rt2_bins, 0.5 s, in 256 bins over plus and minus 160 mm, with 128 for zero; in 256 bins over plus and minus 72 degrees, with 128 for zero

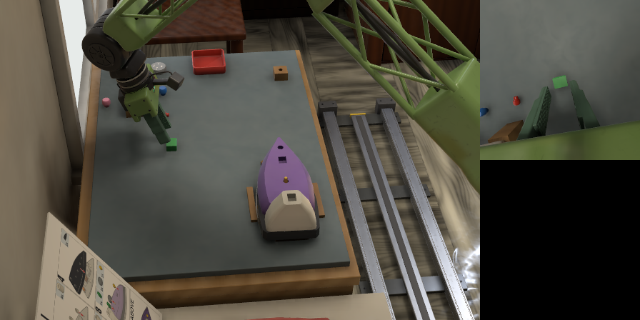R 892 3 47, -28 -20 -94, -58 81 0, 35. Base. Camera 70 962 1054, 42 -63 -65, -83 -55 0

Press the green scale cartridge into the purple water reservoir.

0 129 129 108 128 128 129 169 128 128 128
